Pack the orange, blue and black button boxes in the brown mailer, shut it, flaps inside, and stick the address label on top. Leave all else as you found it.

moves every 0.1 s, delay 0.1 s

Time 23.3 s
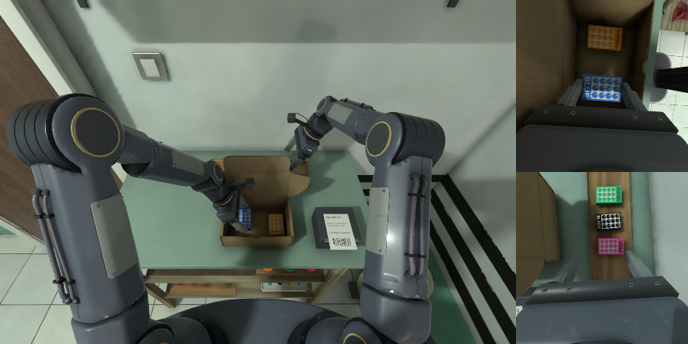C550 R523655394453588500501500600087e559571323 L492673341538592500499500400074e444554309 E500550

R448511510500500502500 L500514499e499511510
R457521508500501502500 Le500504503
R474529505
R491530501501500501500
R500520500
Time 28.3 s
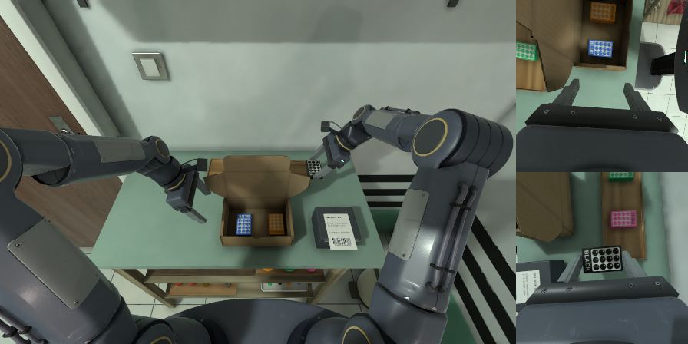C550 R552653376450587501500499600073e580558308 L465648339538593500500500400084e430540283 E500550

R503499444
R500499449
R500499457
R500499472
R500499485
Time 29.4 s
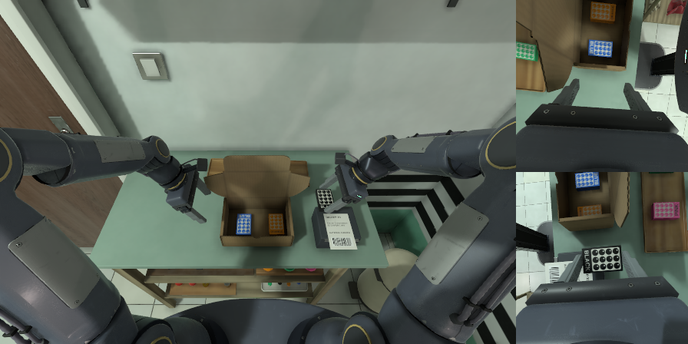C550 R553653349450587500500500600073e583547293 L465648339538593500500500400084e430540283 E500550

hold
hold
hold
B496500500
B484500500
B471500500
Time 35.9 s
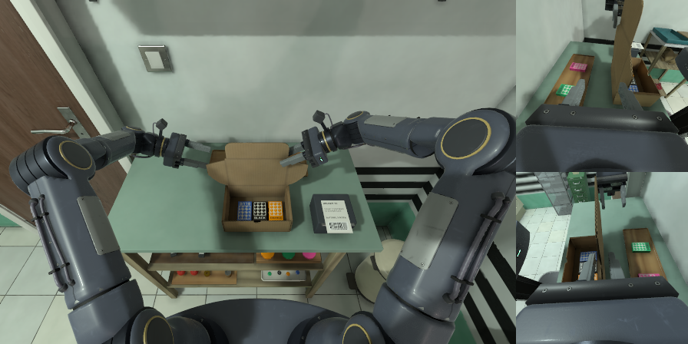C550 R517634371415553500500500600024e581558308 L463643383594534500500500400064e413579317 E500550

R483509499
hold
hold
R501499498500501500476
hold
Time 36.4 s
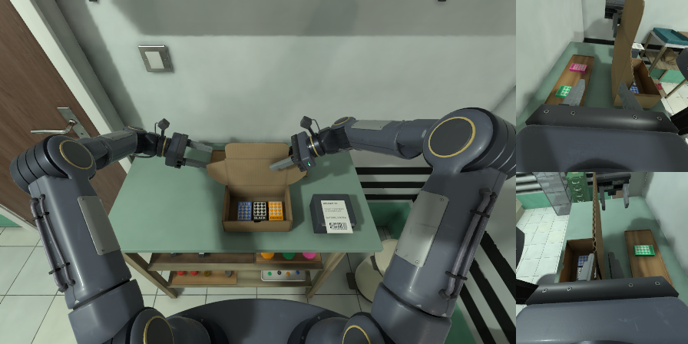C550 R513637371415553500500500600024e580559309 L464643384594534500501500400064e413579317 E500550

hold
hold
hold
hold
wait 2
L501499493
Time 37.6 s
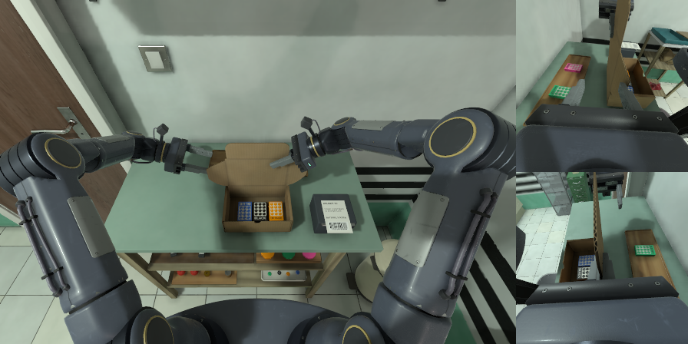C550 R513637371415553499499500600002e580559309 L465643376594534500500500400063e412574314 E500550

L521499486
R499499500 L525499489
L525499491
L525499493
L523499498
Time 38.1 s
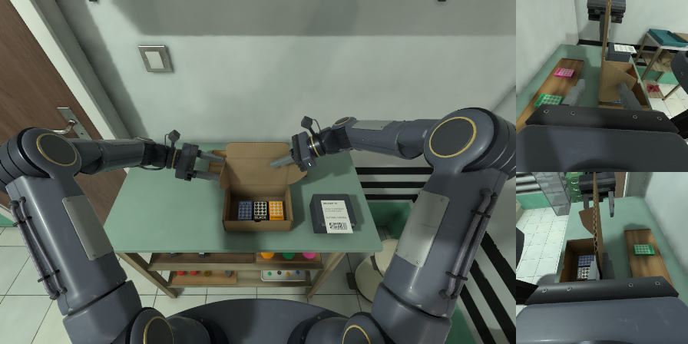C550 R513637371415553500501500600002e580559309 L476643371594534500500500400064e414570312 E500550

L523499502
L528499500500500500500
L531500496500501500500
L521500496
hold
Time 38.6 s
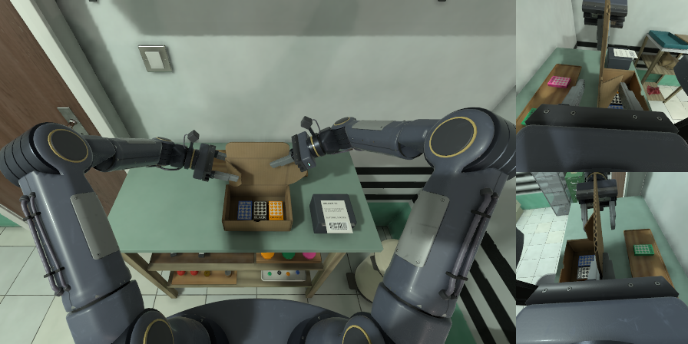C550 R513637371415553501501500600002e579559309 L489643370594534498498500400064e418570315 E500550

L501499499
L500499499500500500460
L500499499500500500460
L500499499500500500460
hold
L500499500500500500460
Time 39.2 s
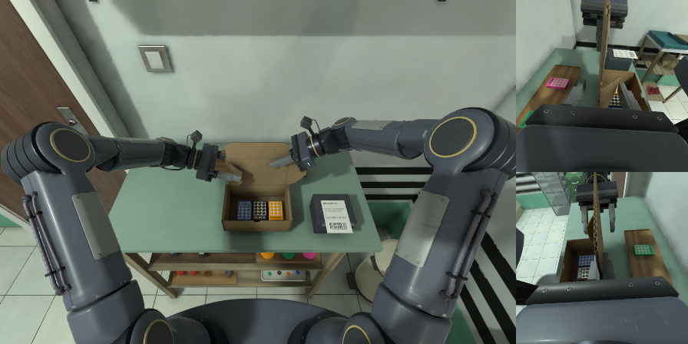C550 R513637371415553501501500600002e580559309 L490643370594534498498500400053e418570315 E500550

L500499500500500500461
hold
hold
hold
hold
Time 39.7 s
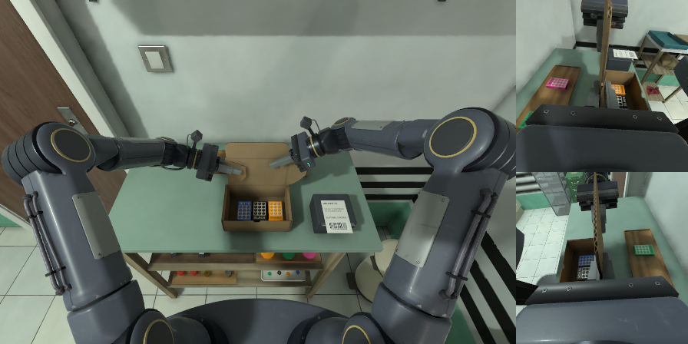C550 R513637371415553500500500600002e580559309 L490643370594534498498500400008e419570315 E500550

R501499499500500500527
hold
hold
hold
hold
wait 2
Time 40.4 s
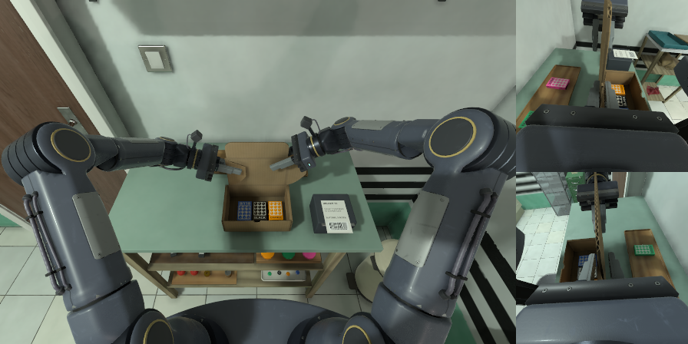C550 R513637371415553500500500600029e580559309 L490643370594534498498500400008e419570315 E500550

hold
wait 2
R511502499501500498500
R524506498501500495500
R533508498500500492500
R536509498500499491500
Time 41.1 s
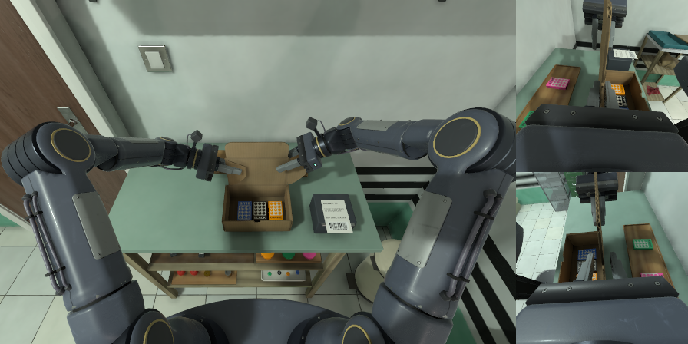C550 R521639371419558500500500600029e581558308 L490643370594534498498500400008e419570315 E500550

R538509498500499491500
R538509497500500492500
R534508494500500492500
R528507489500500493500
R514504483
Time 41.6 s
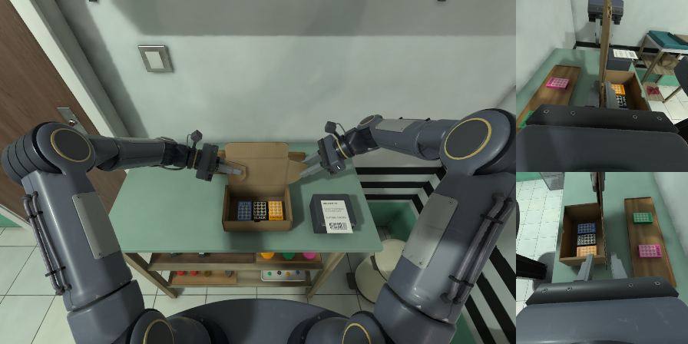C550 R539643368428570500500500600029e583556304 L490643370594534498498500400008e418570315 E500550

R501501479
R489500477
R482499479
R478499483500499500500
R477499487
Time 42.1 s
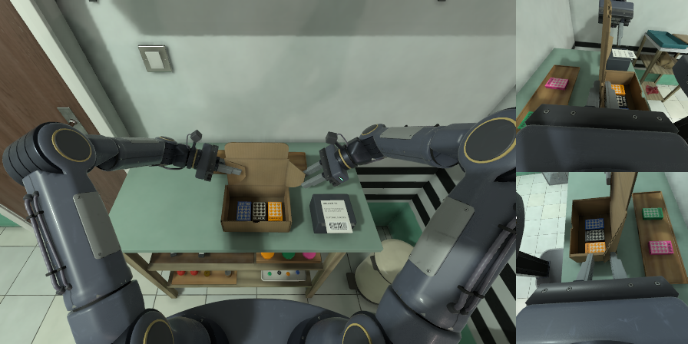C550 R535644359429571500500500600030e583552299 L489643370594534497497500400008e419570315 E500550

R477499491
R480499493 L501500499502498500500
R488502491 L501500494508498500500
R495506488 L501501488515499501500
R499508487 L501502485518500501500
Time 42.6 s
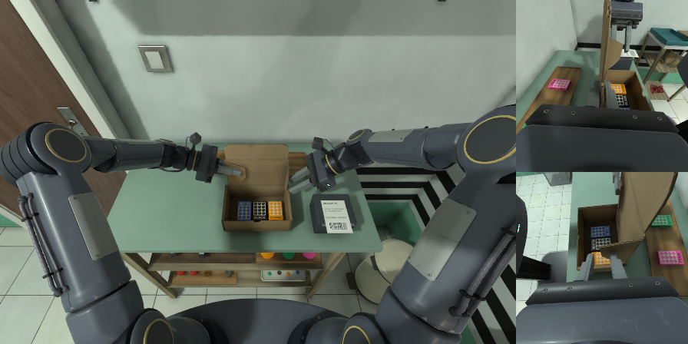C550 R527645354429571500500500600029e581550298 L489643368594534502499511401008e416569313 E500550

R500509487 L501503486519500500500
R500510487 L501504487519500500500
R500511487 L501505486519500500500
R500512489 L501506486519500500500
R500513490 L500507487519500500500
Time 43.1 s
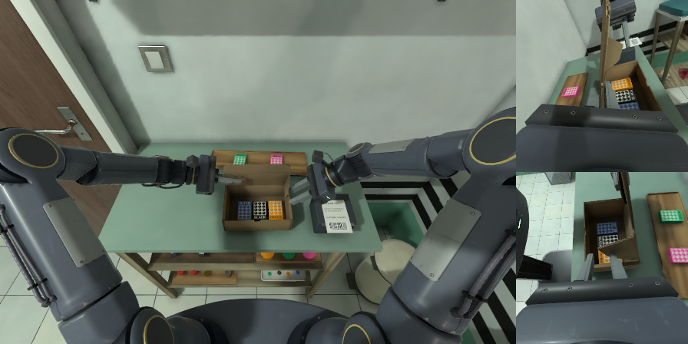C550 R527650349429570500500500600029e583551298 L490645362594532513499541409008e411568308 E500550

R499513491 L500507487519500500500
R501510492500501499500 L501508488518501500500
R507495496500505498500 L501505492511501500500
R512478499499510497471
R512464502499515495500
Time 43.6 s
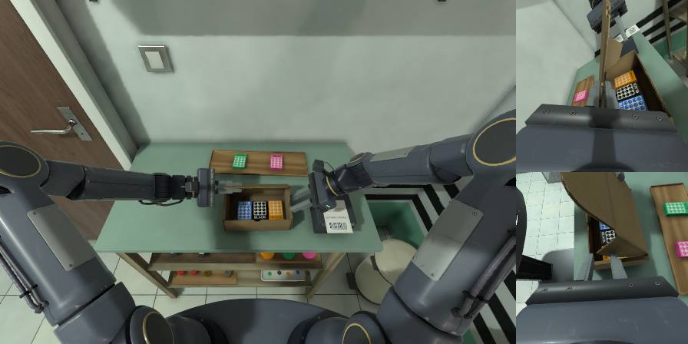C550 R529652346430572503505500600029e584551297 L490648357594527521498564423008e403572305 E500550

R508457503499518494500
R499453504498519494500
R489454504498518494500
R479457504498518494500
R471461504499517495500
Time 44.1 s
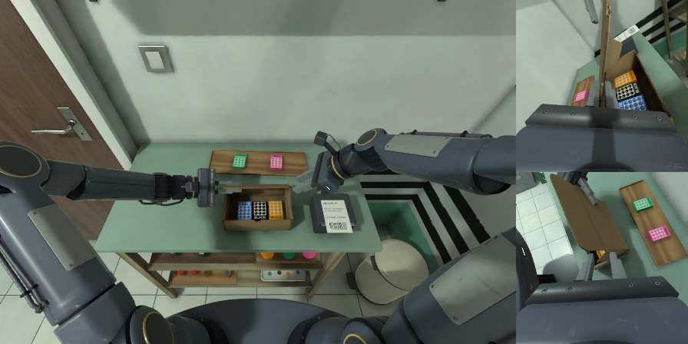C550 R528628348445580523539500592020e578537272 L489648358594527521499564423008e403572306 E500550

R456474502500512498500
R445489500500506500500
R435502498499502501500
R431510498
R439514499
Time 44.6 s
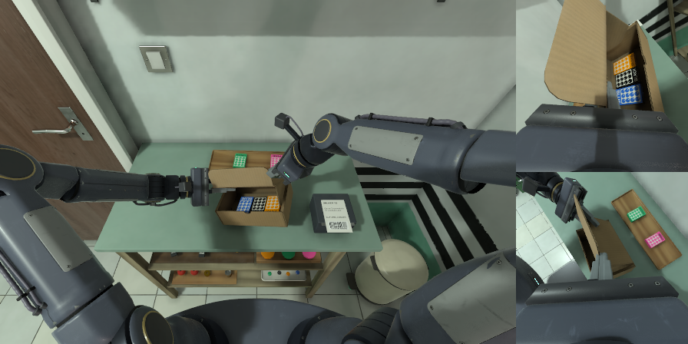C550 R509621349452583529550499586000e572535272 L484648360593527525501566425011e402572305 E500550

R501501502501501500510 L499500501500499502500
R499500501501500500505
hold
hold
hold
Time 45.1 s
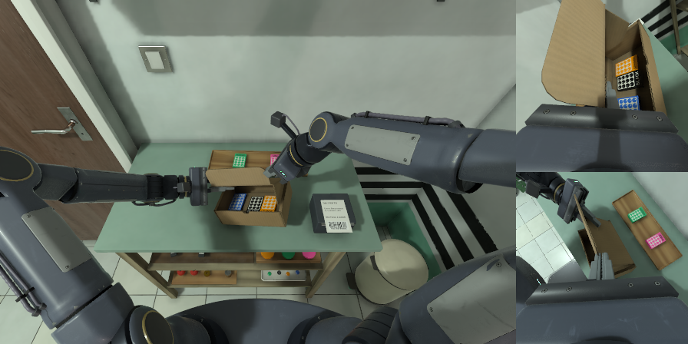C550 R509620348452583529550499587000e571535271 L484648360593526525501568427009e401572304 E500550

R510500498
R522497497
R535494500 L499503499498499501500
R543492503
R547490507
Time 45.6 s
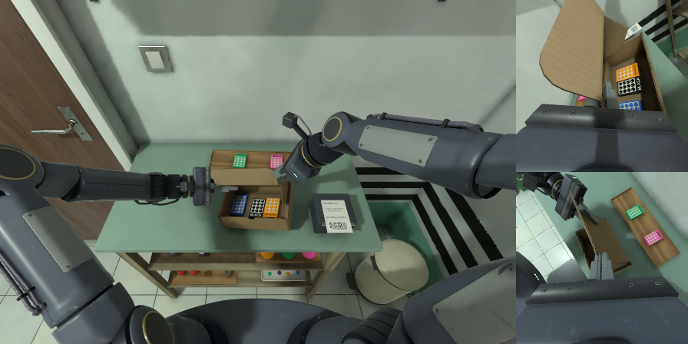C550 R518620348451582529549499587001e575535268 L488646358594525522500566425010e402571304 E500550

R546488507
R524496503
hold
hold
R500500500
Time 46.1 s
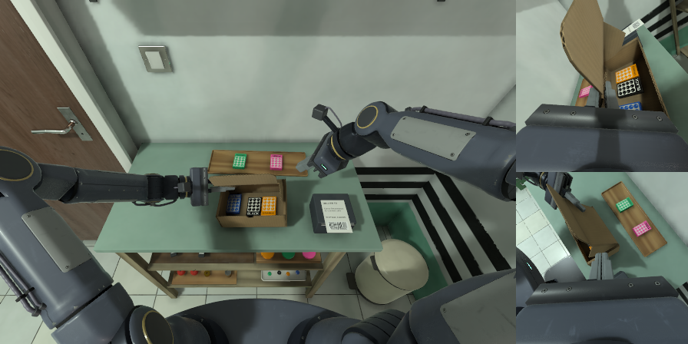C550 R530617351452583529550499586000e577535265 L484648360593526525501567426009e401572304 E500550

R500501498
R497507490501500499500 L500503500498499502500
R493514480503500497500 L502503501497500504500
R489519474504499495500 L503503501496500505500
R486522472504499495500 L504502502496499506500
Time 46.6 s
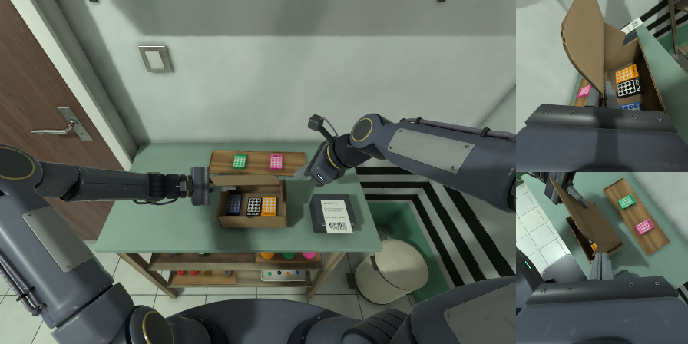C550 R527622344455584532550494587000e578535262 L485648360592530524498566425009e403570304 E500550

R482524476504499495500 L504503502496499506500
R478527481505499494500 L504503502496499506500
R474526490505499494500 L504503501496499505500
R470526495504499495500 L504503501496499505500
R469525501504499495500 L503503501496500504500
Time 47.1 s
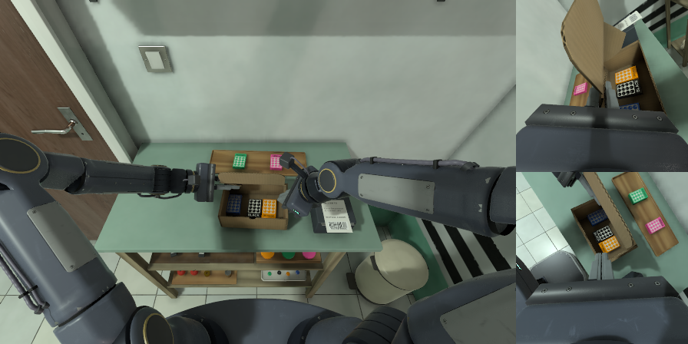C550 R515636337463585538547482586000e571534267 L488648361589540522492561421009e408566305 E500550

R469524505504500495500 L502503501497500503500
R469523506504500495500 L501502500498499502500
R469523506504499495500
R473520506504499496500
R477516505504499497500 L500503499
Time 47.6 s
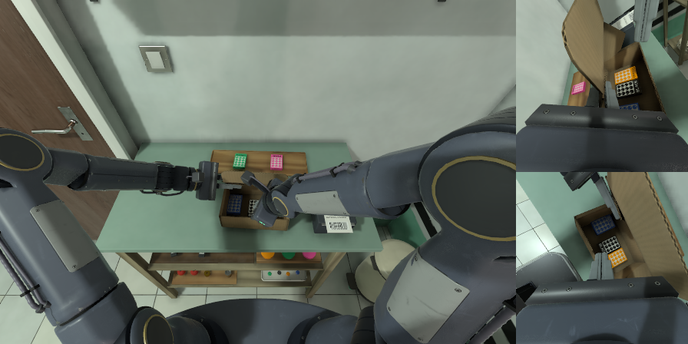C550 R499648340470585543544472585000e544535277 L489648361588542522491560420009e410565305 E500550

R487509502
hold
hold
hold
R498502500502497495500 L499502500498499501500
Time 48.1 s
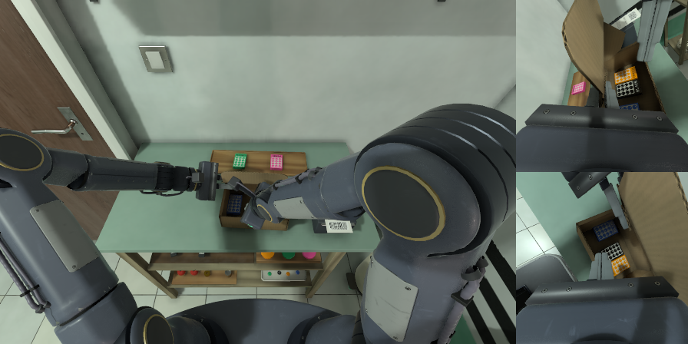C550 R496651341471585545543470585000e537536278 L489648361588542522491560421009e410565305 E500550

R494505502503494489500 L499502501497499501500
R490507503504492486500 L498501501496499501500
R490507503505491485500e457511485 L498501502496499501500
R490508503506490484500e456513482 L498501502496499501500
R489507502506489483500e459515483 L499502501496499501500
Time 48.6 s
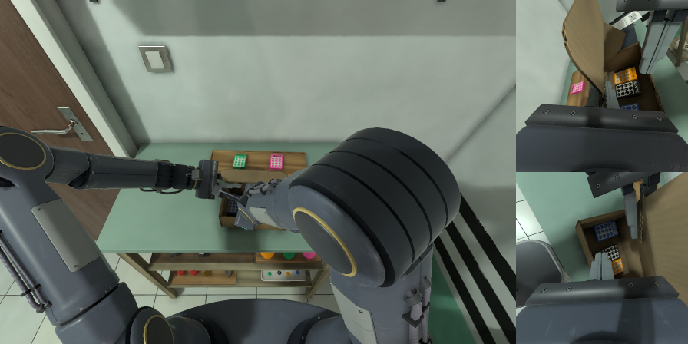C550 R491654342485586548522456587000e519540271 L489648362588543520491557418009e411564305 E500550

R489508503505489483500e462517485
R490509505505491485500
R492516509504494490500
R494523514502496494500
R496527517
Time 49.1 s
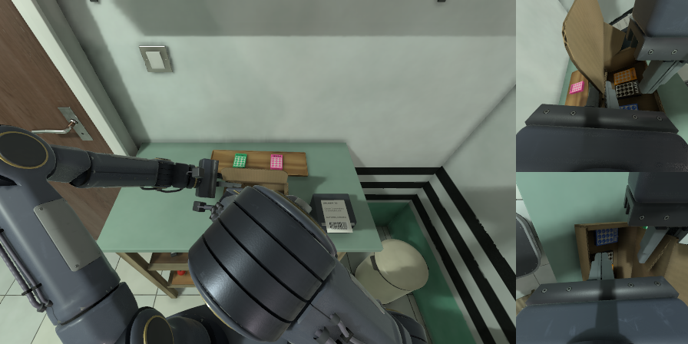C550 R486660346497585553499447585000e504548267 L489648362588543519491556418009e411564306 E500550

R496528518
R497525516 L499503500
R497522514
R498518509
R500514506
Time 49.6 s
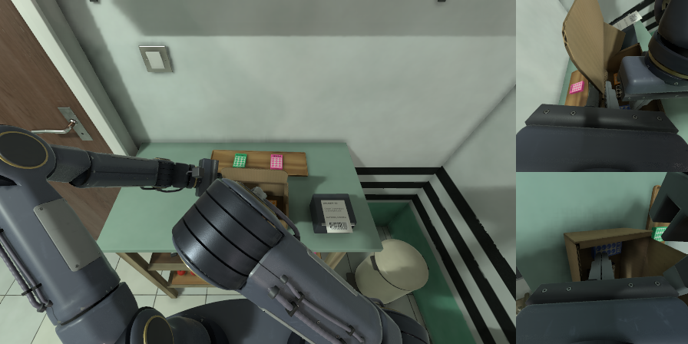C550 R484675355498585553498447585000e494561279 L489648362588543519491556417009e411564305 E500550

R506508503
R511502500
R515502498
R516502498
R517502498
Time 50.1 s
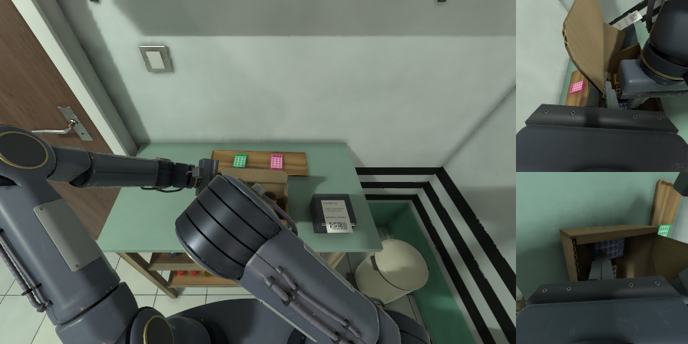C550 R488676355497585553498447585000e495561281 L489648362588543520491556418009e412564306 E500550

R516502498
R512502498
hold
hold
hold
R504492494
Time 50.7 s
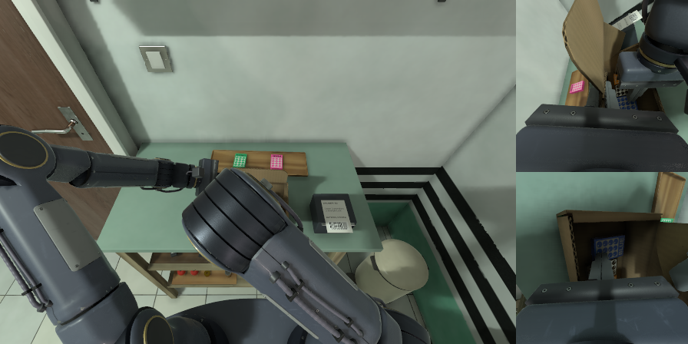C550 R491676355496585553498447585000e496560282 L489648362588543520491556418009e412564306 E500550

R504482489
R502472484
R502468480
R502466478
R501467478
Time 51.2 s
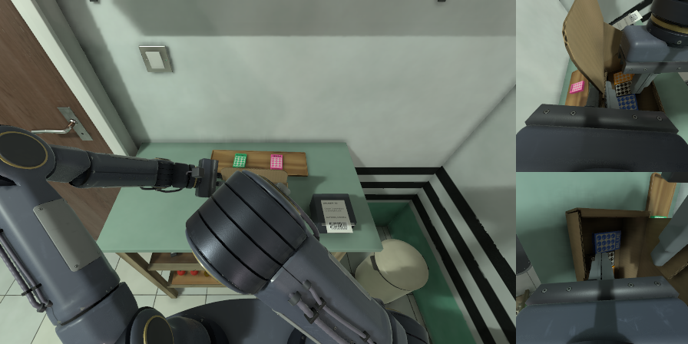C550 R492666349497585553498447585000e501552274 L489648362588543520491556418009e411564305 E500550

R501467480498503504500
R501469483495506509500e542473492
R502475488493508513500
R501479492493509515500
R501482493493509515500
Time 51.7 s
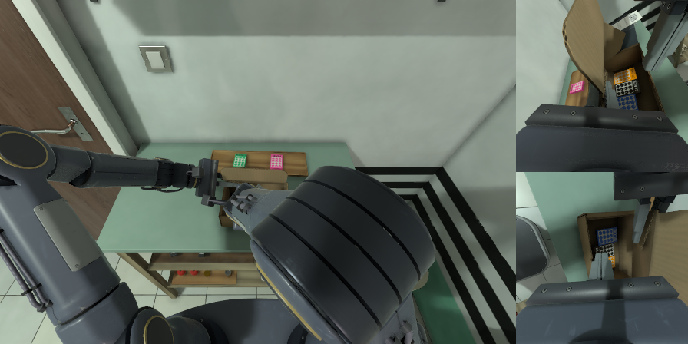C550 R492650340491587548509453588000e518539266 L489648362588543520491556418009e411564306 E500550

R500482493492509516500
R500482494492509516500
R500481495492509516500
R500481494492509515500
R501481494492509515500
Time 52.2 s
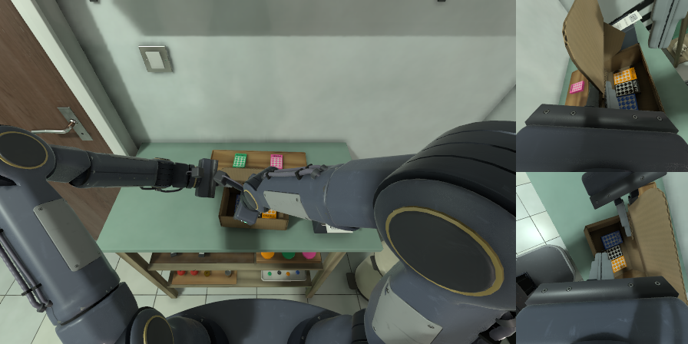C550 R492640337471588538538474589000e544533270 L489648362588543519491556418009e411564305 E500550

R500479494492509515500 L500503499500499501500
R499475496493508515500 L500504498501499501500
R497467500494507513500 L499504497502499501500
R497460505495506510500 L499504497502499501500
R496460513497503505500 L499504498502499501500
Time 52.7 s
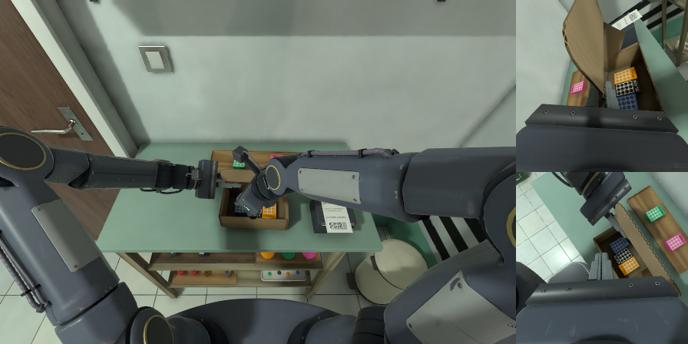C550 R492628336456583533553495584000e557532268 L489648362588543521491558419009e410564305 E500550

R496463522499501502500 L499504498502499501500
R497476534 L499504498502499501500
R500491540 L499504498501499501500
R501507537 L499503498500499501500
R501517528 L499503499
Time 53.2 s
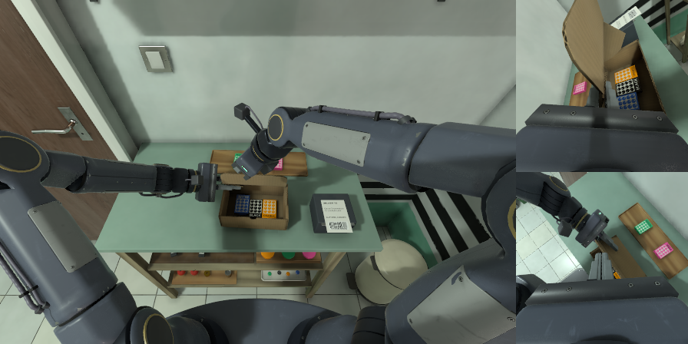C550 R490614352453582532556500583000e555533274 L489649361588541523491563423009e408566305 E500550

R501523513
R501524503
R501515498
R501505498
hold
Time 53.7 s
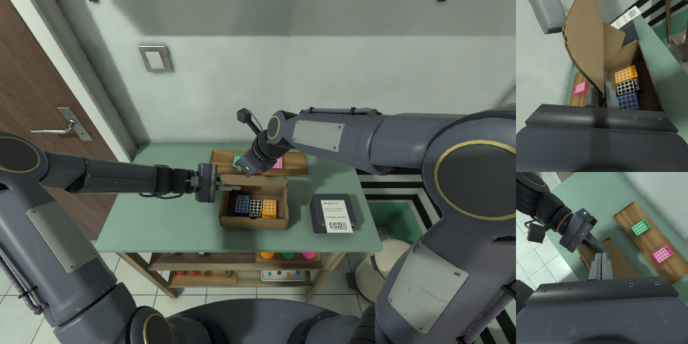C550 R490624357453582532556500583000e553535280 L489649361588541524491563423009e408566304 E500550

hold
hold
hold
R497502492
R495505484500499500500
R496506481
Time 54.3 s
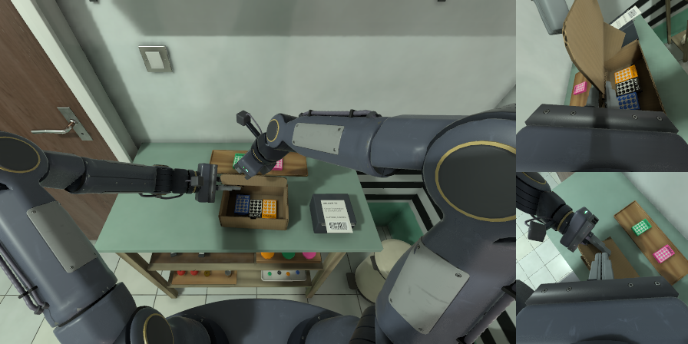C550 R489625354453582532556500583000e552535279 L489649361588541524491563423009e408566304 E500550

R498506482
R499509482
R499513480
R499517481
R499520483
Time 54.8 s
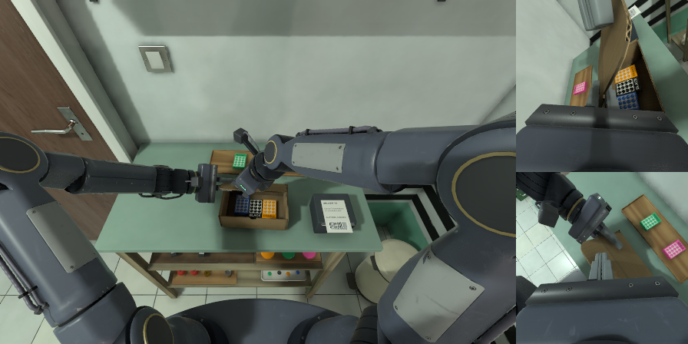C550 R488631345452582532555499583000e553534277 L489649360588541524491564423009e408566304 E500550

R500522487 L500502500499499500500
R500524490 L500502500500499500500
R500525494 L500502500500499500500
R501526498 L500502499501499499500
R501526502 L500503498502499499500
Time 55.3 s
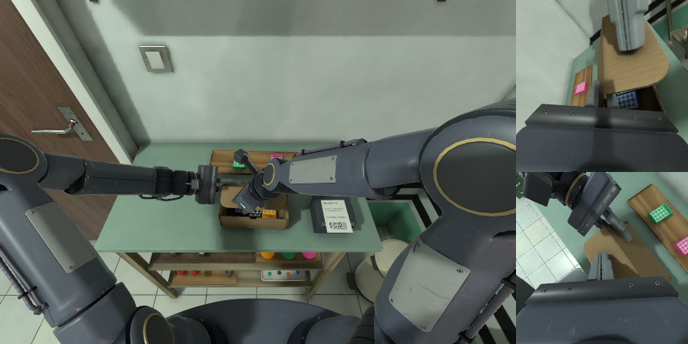C550 R488641342452582533555499583000e553536281 L489650360588541525490566426009e407566305 E500550

R501524504499500500500 L500503498504499499500
R501522503 L500504497505499498500
R501520501 L500504495506499498500
R501519499 L500506494509500498500
R501519498 L500507493511500498500
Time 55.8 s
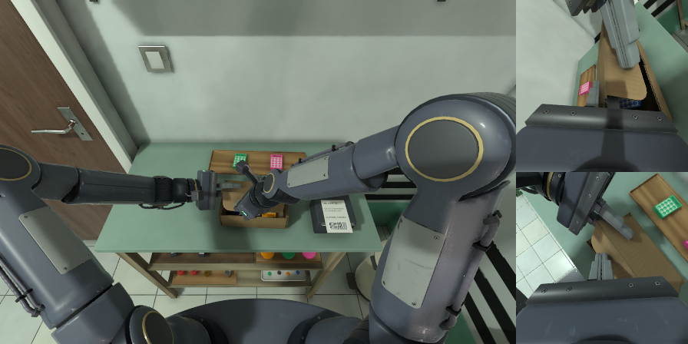C550 R488651343452582532555500584000e553541292 L488652359588537531491576436009e402571304 E500550

R501518497 L500508492511500498500
R501516497 L500508492511500498500
R501515496 L500508492512501498500
R501513496 L500508493511501499500
R501508498 L501506494506501499500
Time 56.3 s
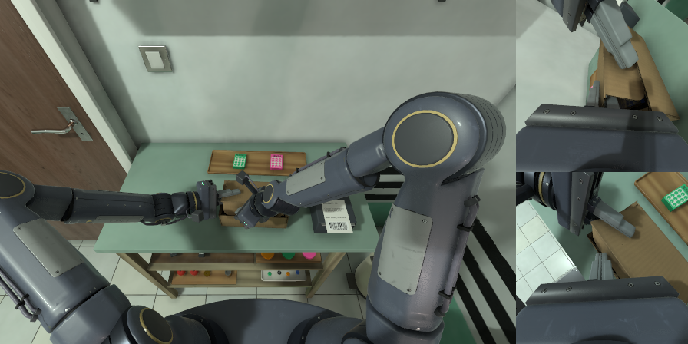C550 R488659340452582531555500584000e555546300 L488657356589525539493591459009e390587302 E500550

hold
hold
L501501496498500500500
hold
hold
